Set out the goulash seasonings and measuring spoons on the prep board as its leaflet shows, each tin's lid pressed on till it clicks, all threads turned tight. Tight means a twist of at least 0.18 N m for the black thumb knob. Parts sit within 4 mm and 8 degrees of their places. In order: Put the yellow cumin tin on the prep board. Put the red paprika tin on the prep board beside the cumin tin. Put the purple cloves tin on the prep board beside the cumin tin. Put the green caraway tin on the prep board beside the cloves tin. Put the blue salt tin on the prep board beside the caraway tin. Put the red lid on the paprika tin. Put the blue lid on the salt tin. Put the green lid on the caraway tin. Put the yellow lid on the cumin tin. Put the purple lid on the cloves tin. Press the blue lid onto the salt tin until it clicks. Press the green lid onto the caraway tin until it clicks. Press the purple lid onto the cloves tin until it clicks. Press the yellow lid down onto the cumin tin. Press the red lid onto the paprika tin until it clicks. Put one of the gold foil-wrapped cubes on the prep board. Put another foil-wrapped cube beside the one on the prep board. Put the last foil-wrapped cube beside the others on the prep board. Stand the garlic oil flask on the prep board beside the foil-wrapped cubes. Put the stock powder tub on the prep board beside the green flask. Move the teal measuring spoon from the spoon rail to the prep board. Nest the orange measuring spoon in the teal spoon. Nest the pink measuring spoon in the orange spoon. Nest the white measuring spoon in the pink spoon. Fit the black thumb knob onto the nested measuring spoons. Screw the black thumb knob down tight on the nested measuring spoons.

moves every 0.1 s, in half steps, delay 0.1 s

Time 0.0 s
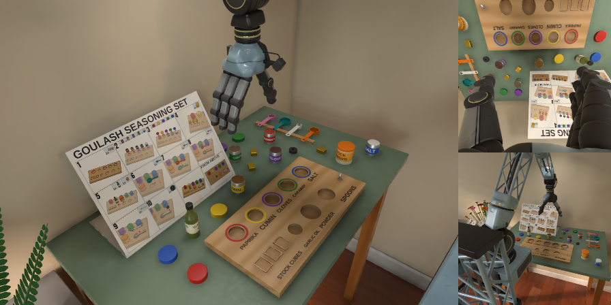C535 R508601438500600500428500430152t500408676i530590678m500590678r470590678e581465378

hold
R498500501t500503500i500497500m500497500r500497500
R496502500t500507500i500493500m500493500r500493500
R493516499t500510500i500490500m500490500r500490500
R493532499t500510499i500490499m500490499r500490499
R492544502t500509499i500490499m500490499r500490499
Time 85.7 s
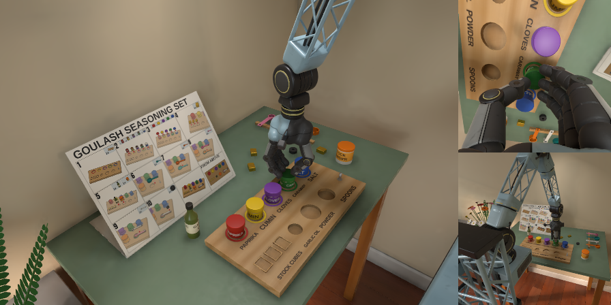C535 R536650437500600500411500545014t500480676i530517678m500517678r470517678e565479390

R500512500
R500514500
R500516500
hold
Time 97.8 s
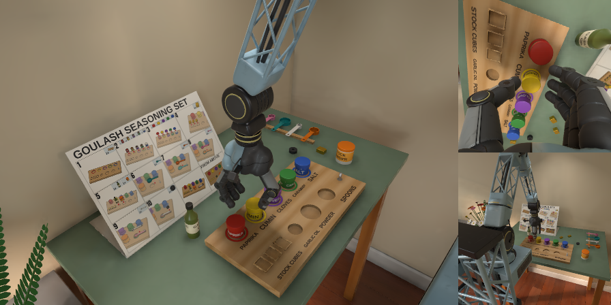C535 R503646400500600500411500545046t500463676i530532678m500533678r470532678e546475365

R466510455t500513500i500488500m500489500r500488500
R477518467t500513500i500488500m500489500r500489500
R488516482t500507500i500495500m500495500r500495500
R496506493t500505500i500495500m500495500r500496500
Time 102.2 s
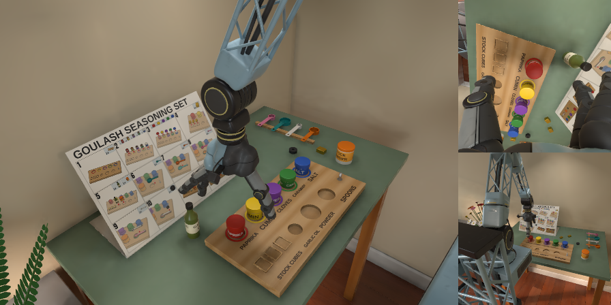C535 R497637393500600500412500547152t500410676i530625657m500589678r470624657e548470356

R542486550500526500500t500509500m500490500
R552498565500534500500t500510499m500490499
R562508578499542498500t500509499m500490499
R568510585499546498500t500508500m500490500
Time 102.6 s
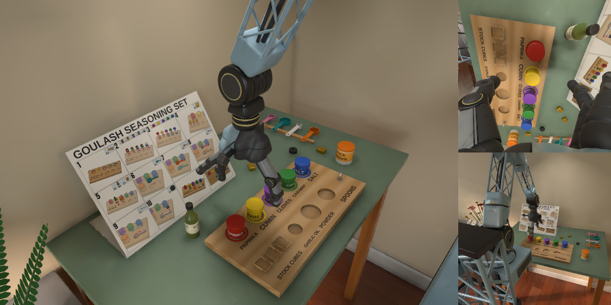C535 R508636406500600500426500567131t500421676i530625657m500575678r470624658e552469361

R573508590500546500500t500506500m500490500
R577508592500548500500t500506500m500489500
R577508592500548500500t500507500m500488500
R574510591500548500500t500508500m500488500
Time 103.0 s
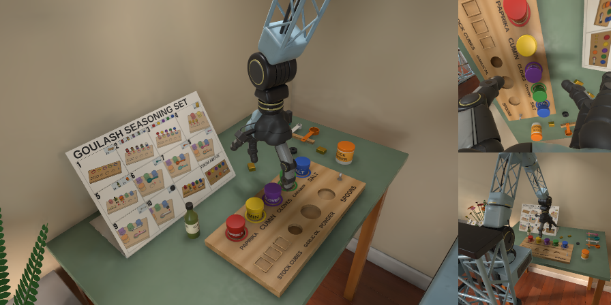C535 R524638426500600499454501589111t500428676i530625657m500562678r470624658e556472371

R576510590500550500500t500508500m500489500
R574510591502550499500t500508500m500489500
R574512591502548499500t500509500m500489500
R574510591500548500500t500509500m500488500
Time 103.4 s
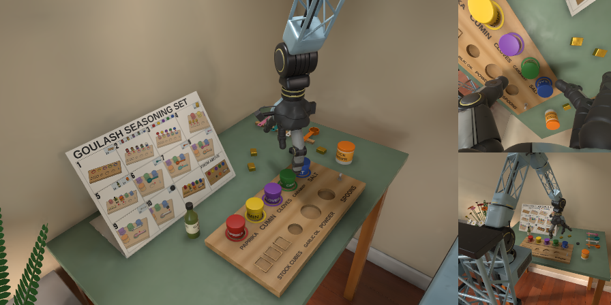C535 R541640446500600499490501600089t500437676i530625657m500549678r470624658e559477381

R577508592500548500500t500510500m500488500
R577508592500546500500t500510500m500488500
R576512590500546500500t500509500m500488500
R575518589502548499500t500509500m500488500
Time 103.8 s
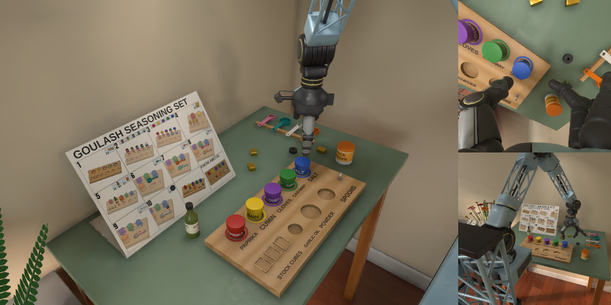C535 R557642466499600498526502597064t500447676i530625657m500535678r470624658e562484393

R569528583502550499500t500510500m500495500
R559538572502550499500t500511500m500496500e495552553
R549546559503544498500t500512500m500498500e491554546
R537552546504536500500t500512500e493550541
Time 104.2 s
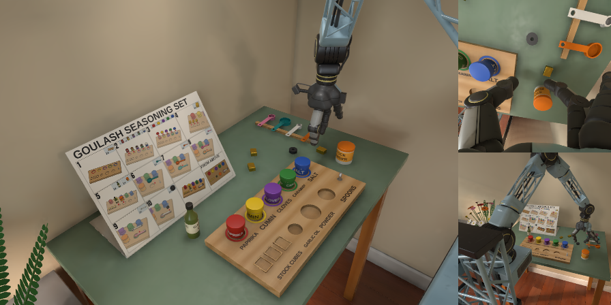C535 R570650482500600498559501581046t500459676i530625657m500528678r470624658e562495405

R525550528504524500500e496542534
R516546516503516498500t500505498i500498502m500492498r500499500
R506530506t500502499i500500501m500499500r500501499
Rt500504500m500501500
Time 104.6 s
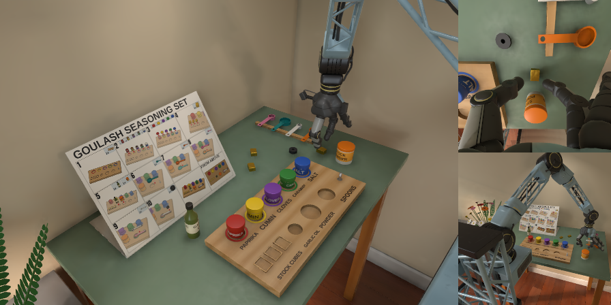C535 R574660486500600500569500572033t500467675i530624657m500523677r470621660e561503411

R500498500t500506499i500499501m500495498r500503498
Rt500500501i500500499m500502500r500503497
Rt500501500i500501499m500502501
R500506500i500502498
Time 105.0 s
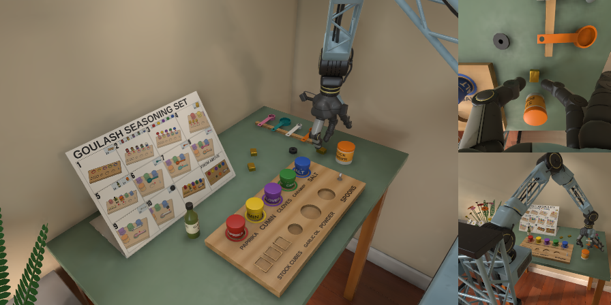C535 R574659486500600500569499572032t500470676i530622660m500525677r470624658e561503411

R500514500499500503500t500501500i500504496
R500524500
R501530502
R500526500i500504496
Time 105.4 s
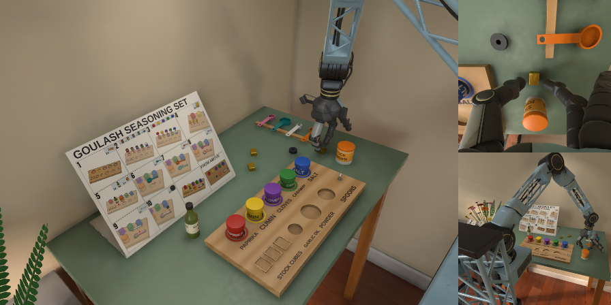C535 R574664487499600500569501572033t500470676i530622660m500526678r470624657e562506414

R500518500i500503497m500499500
R500510500t500504500m500495500
R500506500t500505500
Rm500495500
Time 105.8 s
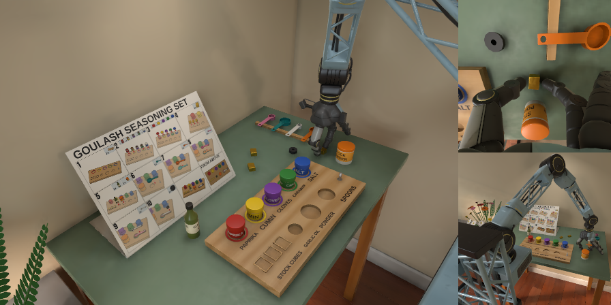C535 R574667487499600500569501572027t500473676i530621660m500523678r470624657e562507415

Rt500505500m500495500
Rt500505500
Rt500501500m500497499
Rt500507497i500502498m500487495r500496503
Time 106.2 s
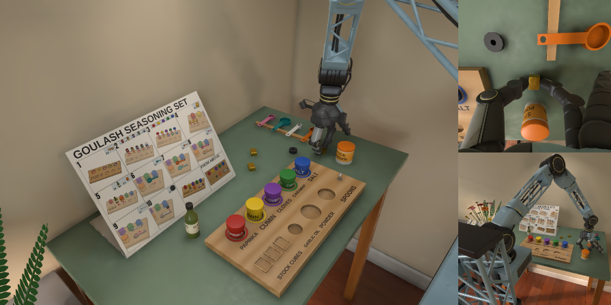C535 R574667487499600500569500572020t500477676i530621660m500520678r470624657e562507415

Rt500513495i500498502m500477490r500493506
R500494500t500515494i500494505m500476490r500492506
R500486500t500515495i500492506r500492506
R500476500i500492506m500479491r500492506
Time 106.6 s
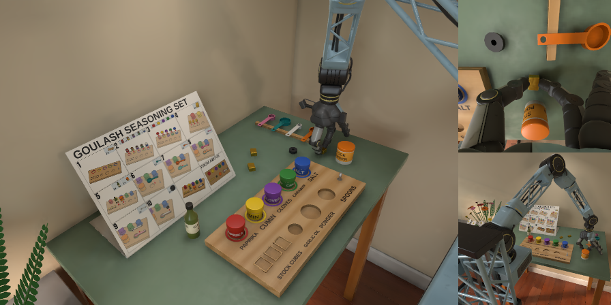C535 R574666487499600500569501572015t500478675i530616665m500517677r470616663e562506414

R500470500t500513495i500494504m500480492r500492505
R500468500i500494504m500481492r500492505
R501470497t500511496i500495503m500483493r500492505
R499480498t500510496i500495503m500484493r500492505
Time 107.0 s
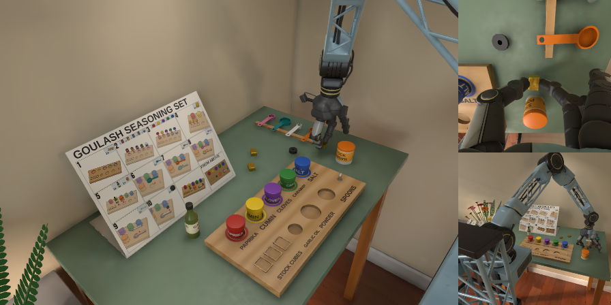C535 R574659486499600500569500572015t500478675i530608670m500517677r470607670e562502412

R500490500t500510497i500496503m500484494r500492504
Ri500496502r500491504
Ri500498501m500485494r500493504
Rt500509497i500501499
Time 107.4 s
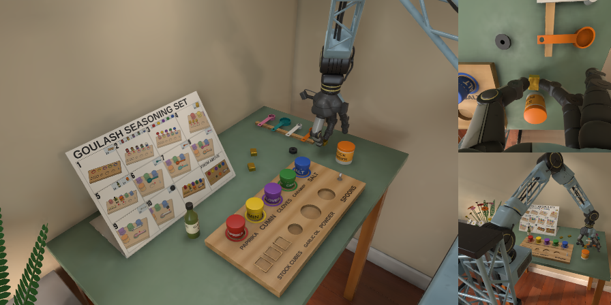C535 R574658486499600500569501572016t500478675i530603673m500517678r470597675e562502411

R494486490i500498501m500486495
R485470474501498497500t500508497m500487495
R475460452r500499500
R466460434501498497500i500498501m500488495
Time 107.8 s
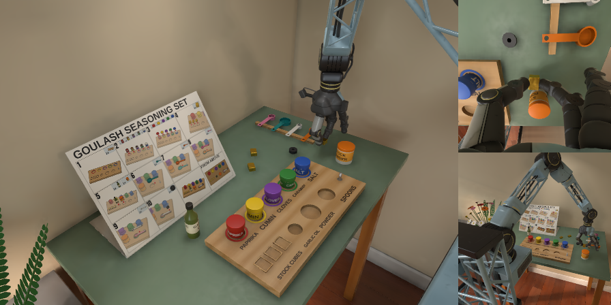C535 R571653481500600501569499573016t500478675i530601674m500517678r470595677e560496405

R458466420500498496500
R451470408i500498500
R446478400499500494500i500498500
R447484397499500494500i500498501m500487495
